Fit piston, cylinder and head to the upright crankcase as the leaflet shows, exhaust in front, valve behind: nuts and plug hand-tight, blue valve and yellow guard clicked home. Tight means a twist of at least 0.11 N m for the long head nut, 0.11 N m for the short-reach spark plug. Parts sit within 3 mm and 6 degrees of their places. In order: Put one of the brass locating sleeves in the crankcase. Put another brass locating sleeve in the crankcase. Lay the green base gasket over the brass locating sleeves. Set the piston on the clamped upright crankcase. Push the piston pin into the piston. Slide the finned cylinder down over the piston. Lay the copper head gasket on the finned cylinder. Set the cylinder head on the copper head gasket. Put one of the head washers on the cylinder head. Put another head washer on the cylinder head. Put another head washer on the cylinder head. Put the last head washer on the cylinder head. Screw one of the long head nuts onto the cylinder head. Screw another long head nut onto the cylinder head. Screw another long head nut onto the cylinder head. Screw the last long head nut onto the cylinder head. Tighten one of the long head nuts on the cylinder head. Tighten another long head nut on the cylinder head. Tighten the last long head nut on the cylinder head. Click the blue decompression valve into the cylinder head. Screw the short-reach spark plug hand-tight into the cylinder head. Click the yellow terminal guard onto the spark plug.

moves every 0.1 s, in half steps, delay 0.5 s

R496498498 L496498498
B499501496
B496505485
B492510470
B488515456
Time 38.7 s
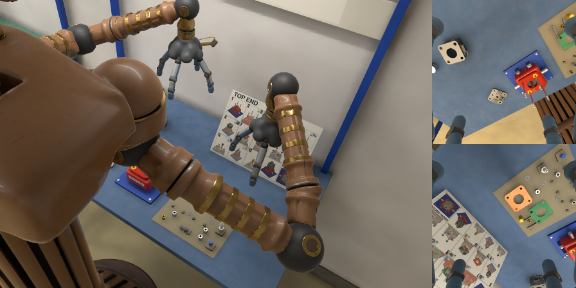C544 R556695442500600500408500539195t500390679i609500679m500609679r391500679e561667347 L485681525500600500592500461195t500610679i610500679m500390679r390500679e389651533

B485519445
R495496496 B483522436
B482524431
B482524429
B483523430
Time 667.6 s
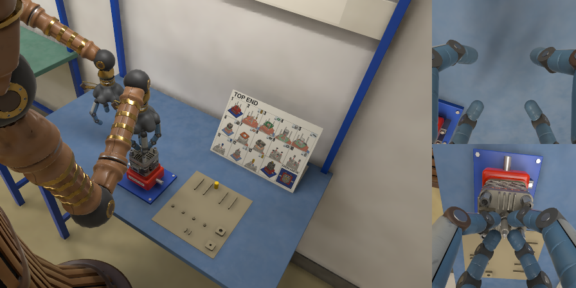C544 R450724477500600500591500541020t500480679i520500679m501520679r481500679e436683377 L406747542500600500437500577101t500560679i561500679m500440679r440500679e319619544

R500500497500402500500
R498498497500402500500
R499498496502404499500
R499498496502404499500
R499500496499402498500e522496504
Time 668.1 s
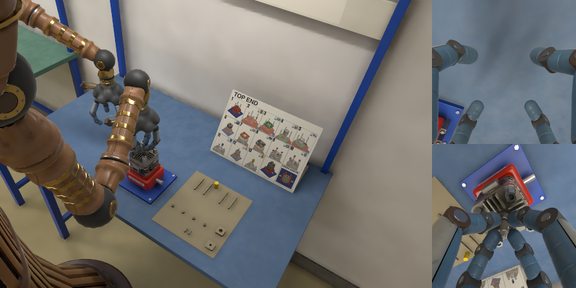C544 R450724477500600500524500597020t500480679i520500679m501520679r481500679e438682377 L406747542500600500437500577101t500560679i561500679m500440679r440500679e318619544

R500498497499402498500
R502498496500402500500
R499498496500402500500
R499500496500404500500
R499498498500404500500
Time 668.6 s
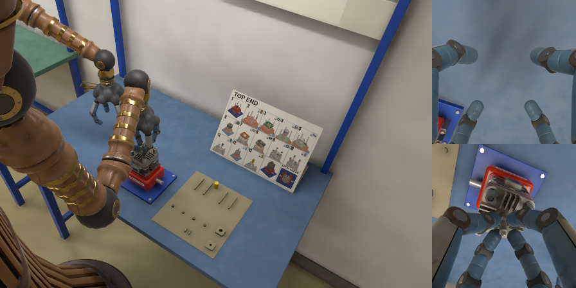C544 R450724477500600501444499583020t500480679i520500679m501520679r481500679e440682376 L406747542500600500437500577101t500560679i561500679m500440679r440500679e318619544

R500498497500402500500
R500498497500402500500
R499498496500404500500
R499498496500414500500
R500498497501432502500
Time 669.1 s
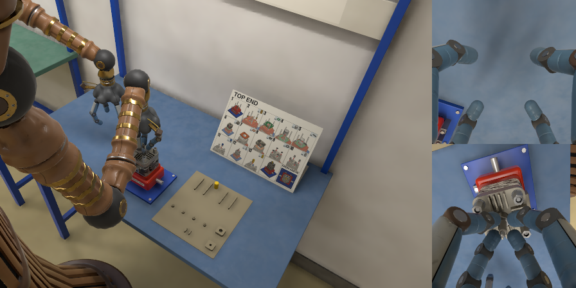C544 R450724477500600500400500503020t500480679i520500679m501520679r481500679e444682376 L406747542500600500437500577101t500560679i561500679m500440679r440500679e318619544

R500498497501462502500
R499500496
hold
hold
R500498497502500499500t500503500i496500500m499496500r503500500
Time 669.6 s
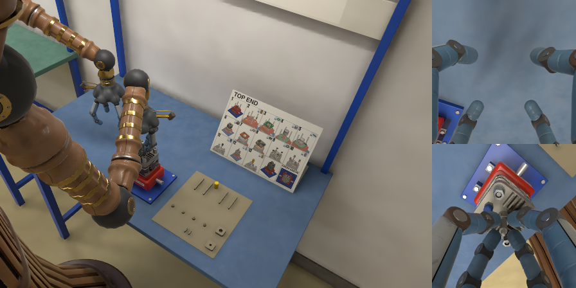C544 R450724477500600500436500423020t500480679i520500679m501520679r481500679e450681376 L406747542500600500437500577101t500560679i561500679m500440679r440500679e318619544

Rt500505500i495500500m499494500r504500500
R499498496500500500500i495500500r504500500
Rt500505500i494500499m500494499r505500500
Rt500501500i494500499m500494499r505500500
Rt500499500i495500500m500494500r505500500
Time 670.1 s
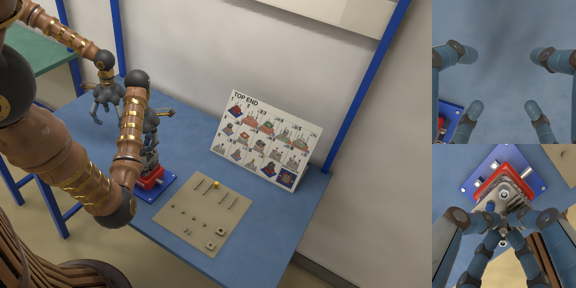C544 R450724477500600500450500414020t500480679i520500679m500520679r481500679e451680376 L406747542500600500437500577101t500560679i561500679m500440679r440500679e318619544

R498500497500506500500t500503499i498500499m500498499r502500499
R500502497500530500500t500507497i493500496m500494496r506500496
R500502497500556500500t500510495i489501493m500490493r510500493
R500500497500578500500t500508496
R500500497500592500500
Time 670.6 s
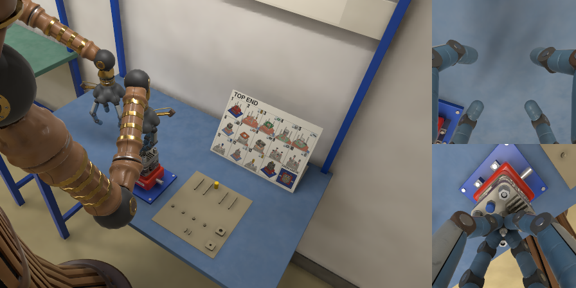C544 R450724477500600500450500414008t500485679i514500679m500513679r486500680e451680375 L406747542500600500437500577101t500560679i561500679m500440679r440500679e318619544

R499500496500598500500
R499500496500600500500
R499500496500600500500
R499500496500598500500
R499500496500598500500
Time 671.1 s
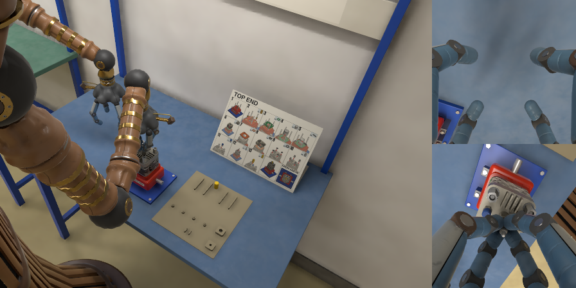C544 R450724477500600500416500447006t500487679i513500679m500512679r487501678e448681376 L406747542500600500437500577101t500560679i561500679m500440679r440500679e318619544

R499500496500598500500
R499500496500598500500
R499500496500598500500
R499500496500598500500
R499500496500598500500
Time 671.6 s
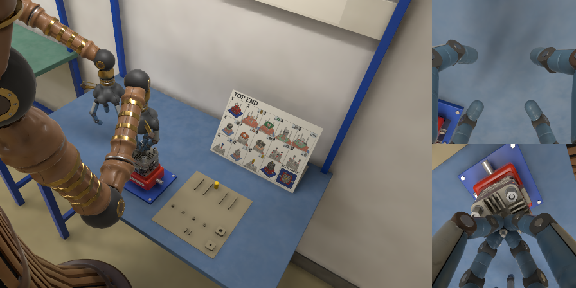C544 R450724477500600500407500537006t500487679i513500679m500512679r487501678e443682376 L406747542500600500437500577101t500560679i561500679m500440679r440500679e318619544

R499498496500596500500r510497495
R499498496500594500500
R499500496500594500500
R499500496500594500500
R499498496500594500500t500506497i490500494m499489494r509498495
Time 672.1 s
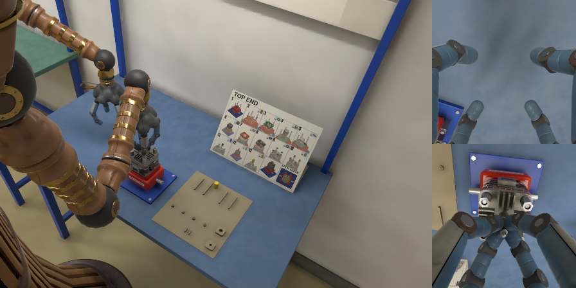C544 R450725477500600500476500597006t500487679i513500679m500513679r487501678e440682377 L406747542500600500437500577101t500560679i561500679m500440679r440500679e318619544

R499498496503594500500
R499500496503594500500
R499498496500594500500
R499498496500594500500
R498498497500594500500
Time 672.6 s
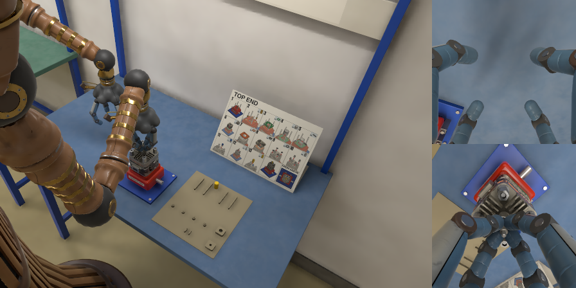C544 R450725477500600500562500579006t500487679i513500679m500513679r487501678e437683377 L406747542500600500437500577101t500560679i561500679m500440679r440500679e318619544

R498498497500594500500
R498498497501594502500m498488493
R499498496503594500500
R498498497502588499500
R498498497500574500500
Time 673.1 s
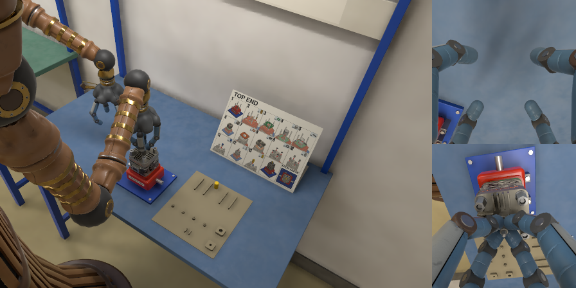C544 R450725477500600500600500500006t500487679i513500679m500513679r487501678e435683377 L406747542500600500437500577101t500560679i561500679m500440679r440500679e318619544

R498498497500554500500t500504498i493501496m499493496r506499497
R498498497500526500500t500501499i498500499m500498499r501500499
Rt500499500i501500500m500501500r499500500
Rt500498500i501500500m500501500r498500500
Rt500498500i502500500m499502500r498500500
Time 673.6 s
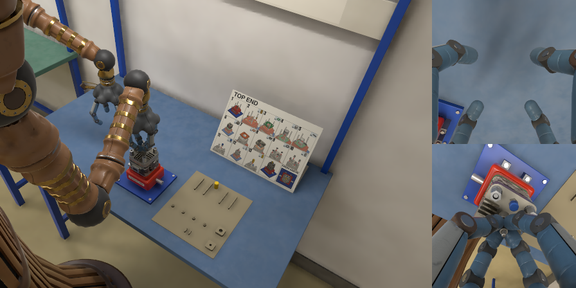C544 R450725477500600500564500424006t500487679i513500679m500512679r487500678e434683377 L406747542500600500437500577101t500560679i561500679m500440679r440500679e318619544

Rt500497500i502500500m499502500r497500500
Rt500496500i505500499m499506499r496500500
Rm500505500r496500501
Ri503500500r497500500
hold
R500498497500490500500
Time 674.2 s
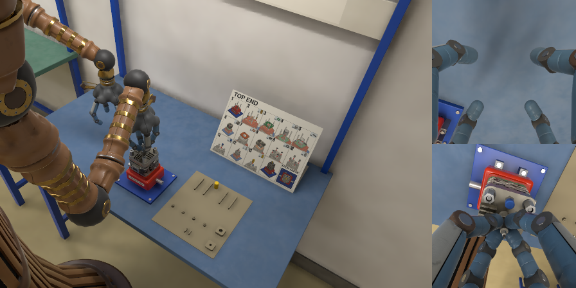C544 R450725477500600500550500413010t500485679i515500679m501514679r486500678e433683378 L406747542500600500437500577101t500560679i561500679m500440679r440500679e318619544

R500498497500454500500
R500498497500420500500
R500498497500408500500
R500498497500406500500e514498499
R498500497500406500500
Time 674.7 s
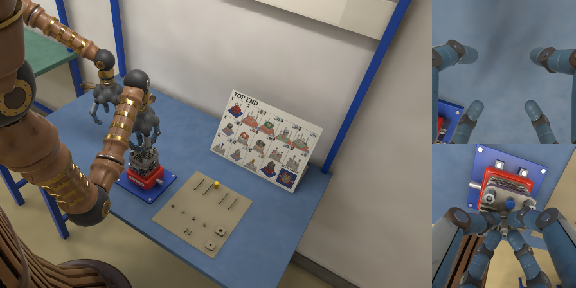C544 R450725477500600500550500414019t500480679i520500679m500519679r481500678e433683378 L406747542500600500437500577101t500560679i561500679m500440679r440500679e318619544

R500500497500408500500
R500498497500406500500
R500498497500406500500
R499498496500408500500
R499498496500408500500
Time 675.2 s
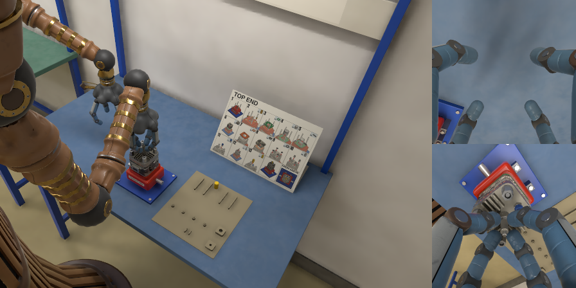C544 R450724477500600500594500465019t500480679i520500679m500519679r481500678e435683377 L406747542500600500437500577101t500560679i561500679m500440679r440500679e318619544

R500498497500406500500
R500498497500404500500
R500500497500404500500
R498500497500404500500
R499498496500402500500
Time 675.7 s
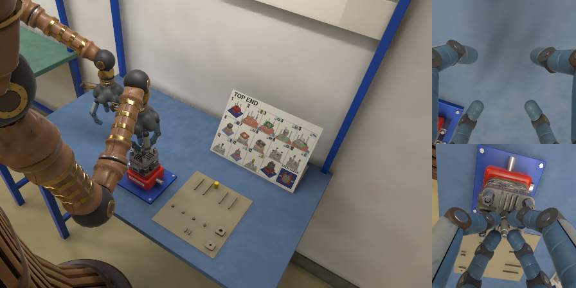C544 R450725477500600500590500544019t500480679i520500679m500519679r481500678e437683377 L406747542500600500437500577101t500560679i561500679m500440679r440500679e319619544

R499498496500402500500
R500498497499402498500
R500500497499402498500
R499500496500404500500e521496502
R498498497500404500500
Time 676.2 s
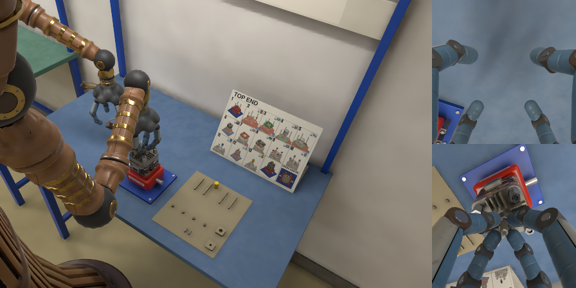C544 R450725477500600501511499599019t500480679i520500679m500519679r481500678e438683376 L406747542500600500437500577101t500560679i561500679m500440679r440500679e319619544

R500498497500402500500
R500498497500402500500
R500498497500402500500
R499498496500402500500
R499498496500402500500
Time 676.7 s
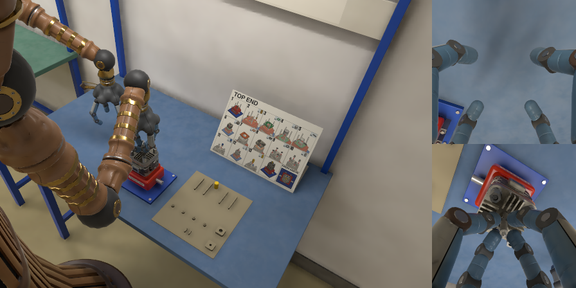C544 R450725477500600500433500574019t500480679i520500679m500519679r481500678e441682376 L406747542500600500437500577101t500560679i561500679m500440679r440500679e319619544

R500498497502404499500
R500498497502408499500
R499500496500416500500
R499500496500436500500
R500498497500468500500
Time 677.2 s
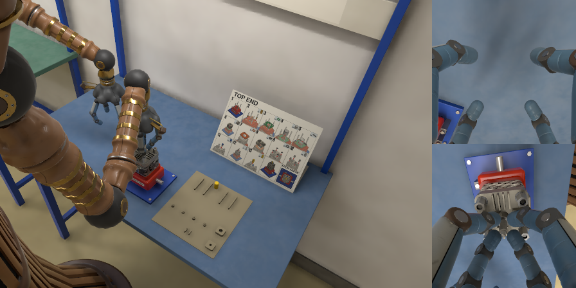C544 R450725477500600500402500480019t500480679i520500679m500519679r481500678e445681376 L406747542500600500437500577101t500560679i561500679m500440679r440500679e318619544

hold
hold
Rt500502500i498500500m500498500r501500501
Rt500506500i495500500m500495500r504500501
hold
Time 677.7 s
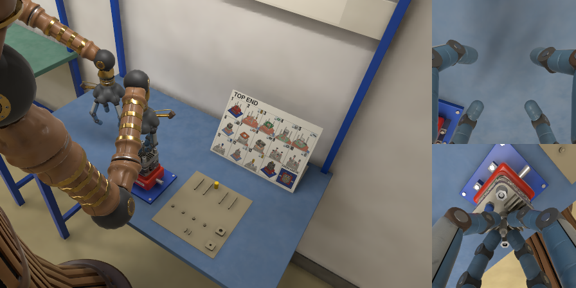C544 R450725477501600500447501415019t500480679i520500679m500519679r481500678e450680375 L406747542500600500437500577101t500560679i561500679m500440679r440500679e318619544

Rt500506500i495500500m500494500r506500500
Rt500501500i494500500m500494500r507500500
Rt500500499i494500500m500494500r507500499
R499500496t500503499i498500499m500498499r503500499
R499502496500522500500t500507497i494501496m500494496r507500496
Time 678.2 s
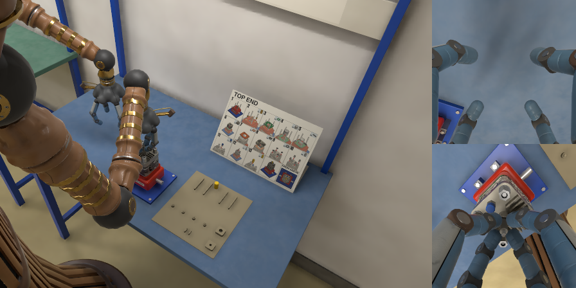C544 R450724477500600500450500414013t500484679i518500679m500517679r482500680e451680376 L406747542500600500437500577101t500560679i561500679m500440679r440500679e318619544

R499502496500548500500t500510495i490501493m500490493r511500493
R499502496501574502500t500510495i489501493m500489493r512500492
R499500496501592502500r511499493
R499500496500598500500t500508496m499489494
R499500496500598500500
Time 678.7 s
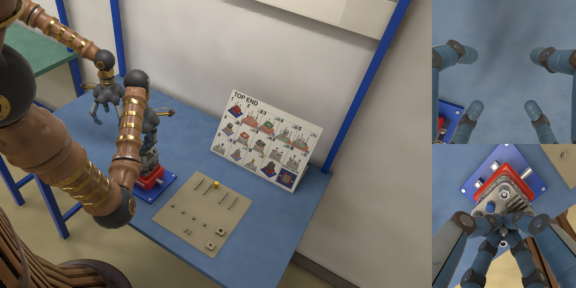C544 R450724477500600500448500415008t500485680i514499680m500513680r486500681e450680375 L406747542500600500437500577101t500560679i561500679m500440679r440500679e318619544

R498500494500598500500
R498500494500598500500
R499500496498596501500
R499500496498596501500
R498500494500596500500
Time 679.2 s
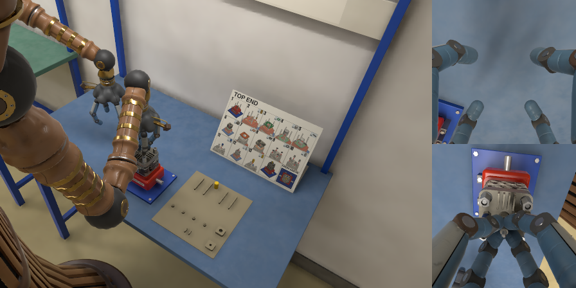C544 R450725477500600501403500477006t500487679i513499679m500513679r487501679e445681376 L406747542500600500437500577101t500560679i561500679m500440679r440500679e318619544

R498500494500598500500
R499500496500598500500
R499500496500596500500
R499500496500596500500
R499500496501596502500
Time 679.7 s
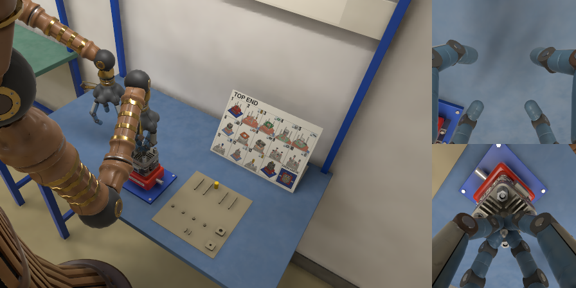C544 R450725477500600500423500564006t500487679i513500678m500513679r487501679e442682376 L406747542500600500437500577101t500560679i561500679m500440679r440500679e318619544

R499498496501596502500
R499498496500598500500
R499500496500598500500
R499498496500596500500m498488494r511497494
R499498496500592500500
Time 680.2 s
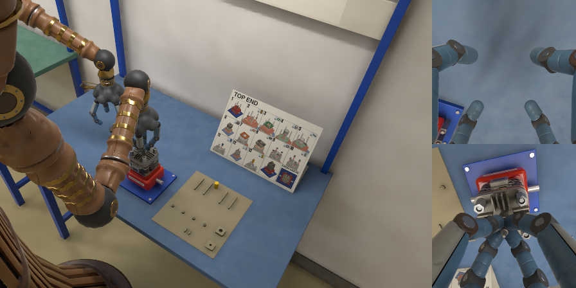C544 R450725477500600500506500600006t500487679i513500678m500513679r487501679e439682377 L406747542500600500437500577101t500560679i561500679m500440679r440500679e318619544

R499498496501588502500
R499498496501578502500
R499498496500564500500
R499498496500544500500
hold
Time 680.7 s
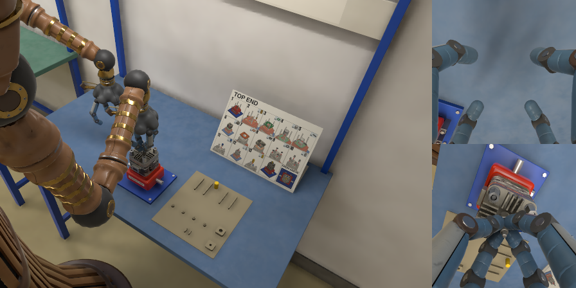C544 R450725477500600500583500555006t500488679i513500679m501513679r487501679e436683377 L406747542500600500437500577101t500560679i561500679m500440679r440500679e318619544

hold
hold
Rt500512493i484501490m498481488r517497490
R499498496500502500500t500517490i477501485m498475483r523497485
R499498496500520500500i476500485m498474483r524497485
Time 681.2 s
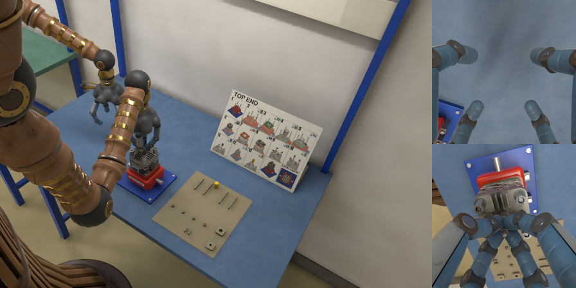C544 R450725477500600500600500500006t500487679i513500679m501513679r488501679e435683377 L406747542500600500437500577101t500560679i561500679m500440679r440500679e318619544

R498498497500540500500
R498498497500564500500t500517489i477501485
R498498497500584500500
R499498496500586500500
R499498496500576500500i476504485m494475483r522495485
R500498497502566499500
R500498497502560499500t501517490i476507485m491476484r520493487
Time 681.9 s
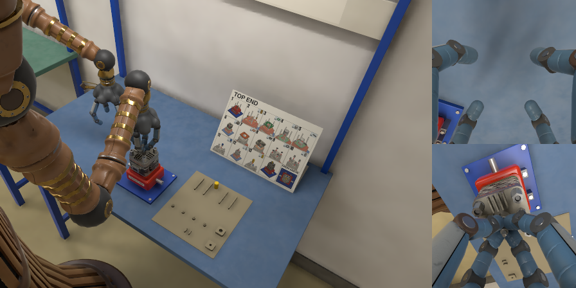C544 R450725477500600500599500484005t500488679i513499678m501512679r488501679e435683377 L406747542500600500437500577101t500560679i561500679m500440679r440500679e318619544

R500498497500542500500
R500498497500518500500t501517490i476508485m489476484r520491487
hold
Rt501517490i476510484m488475483r519489487
Rt501517489m487475483
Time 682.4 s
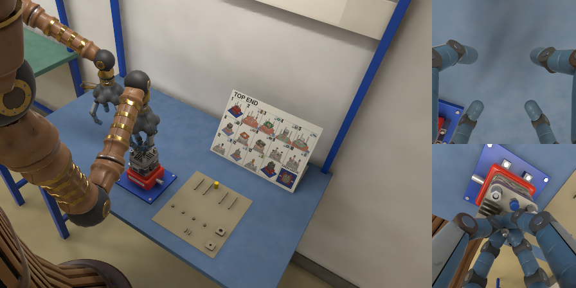C544 R450725477500600500567500426004t500488679i513496679m505512679r490503678e434683377 L406747542500600500437500577101t500560679i561500679m500440679r440500679e318619544

Rt502517489i476511484r519488486
Rt502516490i476509485m489476484r519490487
Rt501508496i489504494m496488494r509496495
Rt500499500i500500501m501500500r500500501
Ri501500500m500501500r499500500
Rt500499500i502500500m499502500r499499500
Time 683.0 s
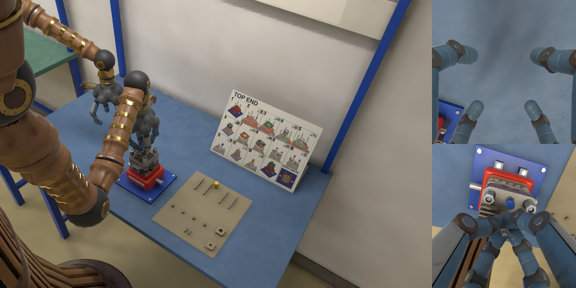C544 R450725477500600500547500412004t500488679i513496678m505512678r490504678e433683377 L406747542500600500437500577101t500560679i561500679m500440679r440500679e319619544

Rt500499499i502501499m499502499r498499499
Rt500497499i503501499m499503499r497499499
R500498497t500494499i506503500m497506500r492497500
Ri504503501m496505501
Rt500497500i502503501r495497501
Ri500502500m498501500
Rt500501500
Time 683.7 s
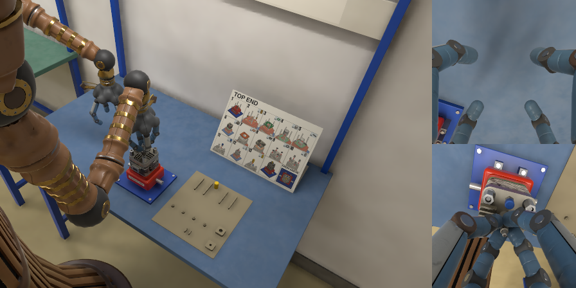C544 R450725477500600500547500412009t500485679i516495679m505514679r488504679e433683377 L406747542500600500437500577101t500560679i561500679m500440679r440500679e319619544

Rm499501500
hold
hold
R499472496
R499448498e521494519
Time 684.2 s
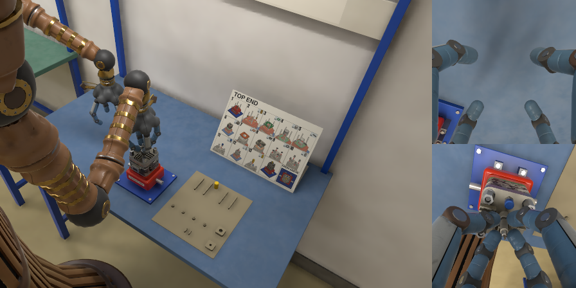C544 R450725477500600500547500412019t500480679i519499679m501519679r480500679e433683377 L406747542500600500437500577101t500560679i561500679m500440679r440500679e319619544

R499452506503500500500e537492520
R503470510e546490516
R506482505e550488511
R508490497e551490502
R509500486498500501500e552492494
R508500484e550490494
R507496490498500501500e540490501
